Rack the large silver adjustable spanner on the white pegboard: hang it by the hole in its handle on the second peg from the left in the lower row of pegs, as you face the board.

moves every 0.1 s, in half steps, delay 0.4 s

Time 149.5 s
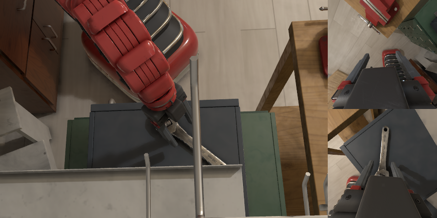C570 R496705307526594478435500424052e451652362 L584682411500600500430500428080e562620455

hold
R499506502
hold
hold
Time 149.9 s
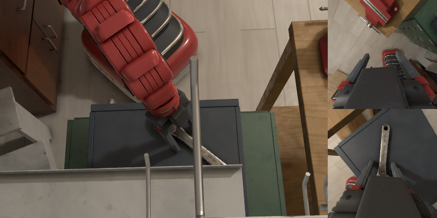C570 R497709306526594477435500424052e454657362 L584682412500600500430500428080e562620455

R499504502499500502460
R499502502499500502460
R499502502500500500460
R496498499500502500460
R497474497500502500469
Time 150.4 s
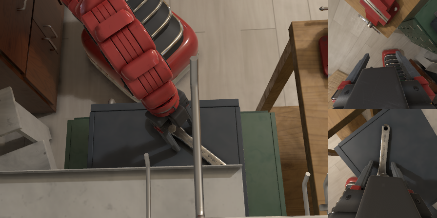C570 R497709306526594477435500424052e454658362 L584682412500600500430500428080e562620455

R499446496498502499500
R504414489489510494500
R508396484481518487500e528484522
R510394482472526484500e559504543
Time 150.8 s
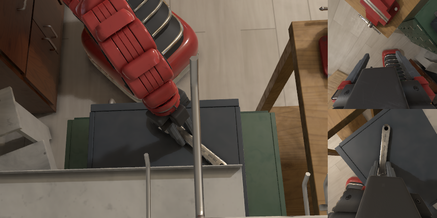C570 R497709306526594478435500424023e454658362 L584682412500600500430500428080e562620455

R511400480467530480500e580522556
R507408485464532482500e596528566
R501414490462532481500
R494412498461532483500
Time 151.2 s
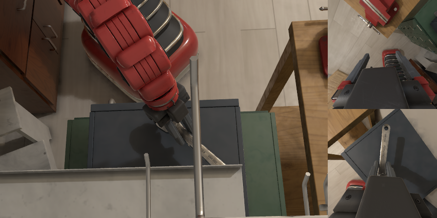C570 R498697303528591471431498428022e455654363 L584682411500600500430500428080e562620455

R490408505459532484500
R486402510461534485500
R483396513460534487500
R480388508462536487500
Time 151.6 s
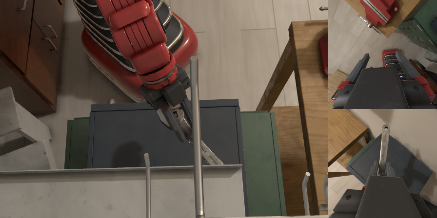C570 R499683300532580449419494441022e468657372 L584682411500600500430500428080e562620455

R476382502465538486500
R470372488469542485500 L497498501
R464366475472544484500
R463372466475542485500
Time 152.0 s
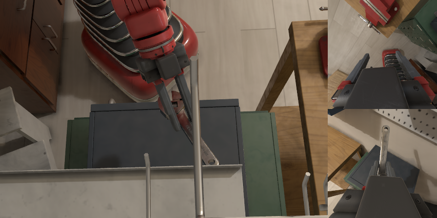C570 R497668301528564429410491457022e480658385 L584682412500600500430500428080e562620455

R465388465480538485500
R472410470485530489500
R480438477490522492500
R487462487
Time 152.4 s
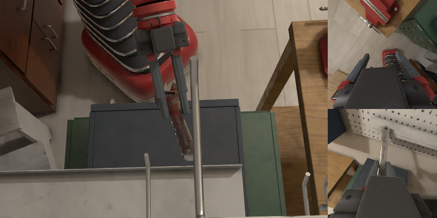C570 R493649299514550415402493480021e486654389 L584682411500600500430500428080e562620455

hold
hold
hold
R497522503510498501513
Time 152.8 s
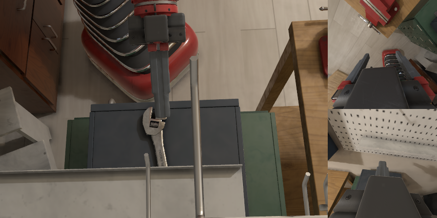C570 R489636294502543410400498496000e487647384 L584682411500600500430500428080e562620455

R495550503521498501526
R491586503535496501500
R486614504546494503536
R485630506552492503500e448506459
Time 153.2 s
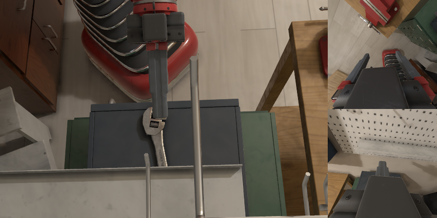C570 R489634294502542409400499498000e487647383 L584682411500600500430500428080e562620455

R484636509554492503520e438504458
R483634513554490503500e432506456
R484636518554490503500e427510452
R482634521552490503500e426514450
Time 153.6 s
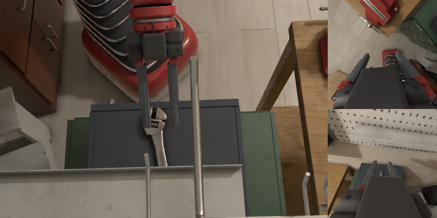C570 R488648294503558418400498495038e484647380 L584682411500600500430500428080e562620455

R482632523550490502500e427518448
R479622525544490500500e432520452
R481610525540490501500e441520457
R484586522532492500500e451516465
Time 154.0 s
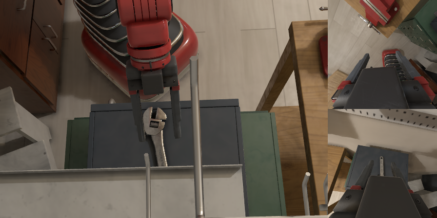C570 R486670295504578438401497490052e475649373 L584682412500600500430500428080e562620455

R488564517523494499500e461512470
R492536512
R496518507507498498500
hold
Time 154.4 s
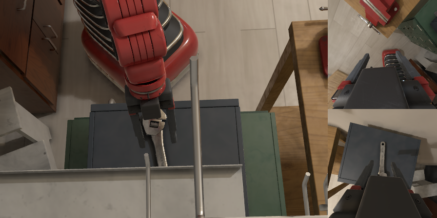C570 R483689298505591459401499485052e465652367 L584682411500600500430500428080e562620455

R499500504
hold
hold
R498508506
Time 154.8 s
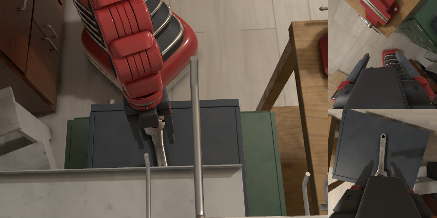C570 R482696300506594466401500483052e461654364 L584682411500600500430500428080e562620455

R499520508
R499538510500498500500
R499548510
R498552506499498502500
R499550504
R501542503
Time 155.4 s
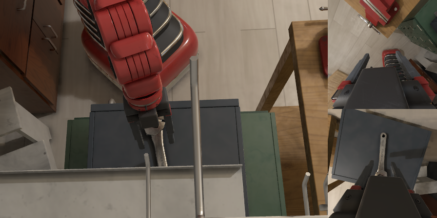C570 R482697300506594466401500483052e461655364 L584682411500600500430500428080e562620455

R500530500
R499516502
hold
hold
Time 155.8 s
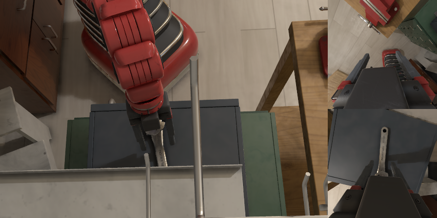C570 R482706301506594467402500482052e462660366 L584682411500600500430500428080e562620455

hold
hold
R499502504502500501460
R499502504502500501460
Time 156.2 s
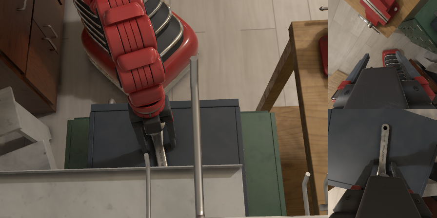C570 R482709301506594466402500482052e462663367 L584682411500600500430500428080e562620455

R499502504500500500460
R499502502500500500462
hold
hold
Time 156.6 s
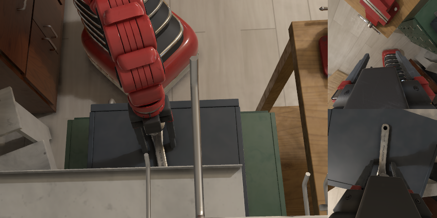C570 R482709301506594466402500482045e462663367 L584682411500600500430500428080e562620455

R496494501
R496476501
R496452505
R499426516
R501420523e496448501
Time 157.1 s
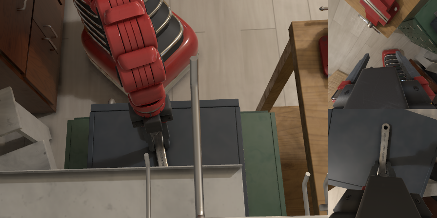C570 R482709301506594466402500482023e463663367 L584682412500600500430500428080e562620455

R502428526e489450507
R499452523e484462503
Re487478502
hold
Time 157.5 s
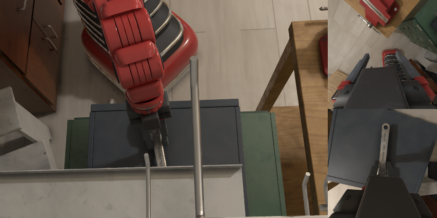C570 R482703301506594467402500482023e462660367 L584682411500600500430500428080e562620455

R499492504
hold
hold
hold
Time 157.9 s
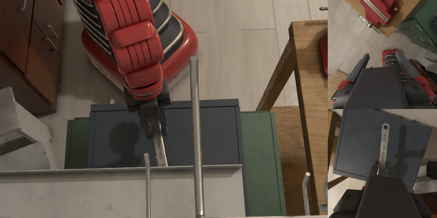C570 R482696305506594466402500482023e461654368 L584682412500600500430500428080e562620455

hold
hold
R497494503
hold
hold
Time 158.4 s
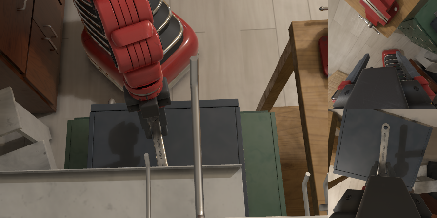C570 R482696304506594467402500482023e460653368 L584682411500600500430500428080e562620455

R504486499492502499500
R511472497485504501500
R518444502474508502500
R521418511468510502500
R518400527464512501500e612498580
R514390540464514501500e616490581
R510386552466512499500e609482579
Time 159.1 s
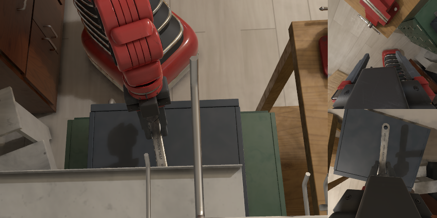C570 R482694304506593464401500483023e461653369 L584682411500600500430500428080e562620455

R509384556468512500500e595476574
R508380551468510500500e581472567
R506376540465510499500e564466560
R503374518463508498500e544468546
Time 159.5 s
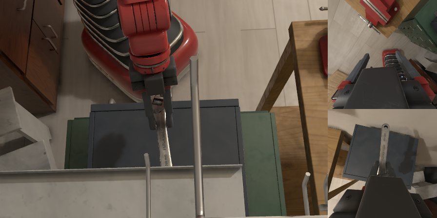C570 R486681306505585447401498488023e476652380 L584682411500600500430500428080e562620455

R500376494459508497500e526472530
R498378468457506496500
R496382448457504496500
R494396437461504496500
